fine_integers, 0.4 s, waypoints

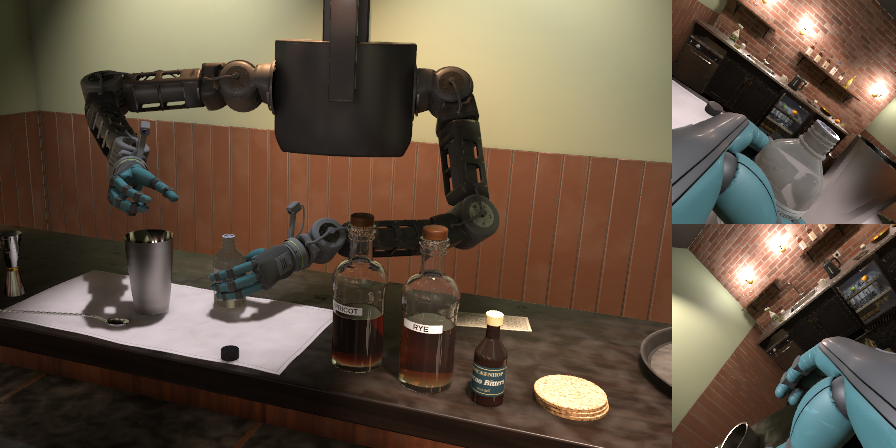R 560 -286 205, 46 85 -25, 88 -47 0, 50, tips 15 14 124, 24 78 126, 6 80 125, -10 40 67. L 539 -183 61, 9 -95 -30, -100 -9 -3, 35, tips 15 -19 123, 22 -67 125, 4 -70 125, -12 -75 121. Base. Camera 1756 129 513, -96 -8 -27, -9 100 3
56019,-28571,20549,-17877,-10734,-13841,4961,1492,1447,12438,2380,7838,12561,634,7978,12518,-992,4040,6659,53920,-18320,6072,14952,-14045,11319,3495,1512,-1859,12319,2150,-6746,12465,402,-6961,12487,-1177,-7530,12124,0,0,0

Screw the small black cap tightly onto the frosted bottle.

57291,-25948,20049,-17321,-11635,-13125,3955,1523,1768,12441,2378,7562,12562,631,7646,12518,-992,4040,6459,53851,-18320,5952,14986,-14047,11275,1995,1705,-5361,11314,1996,-4742,11862,418,-5843,12122,-1177,-6630,11824,-23,42,0
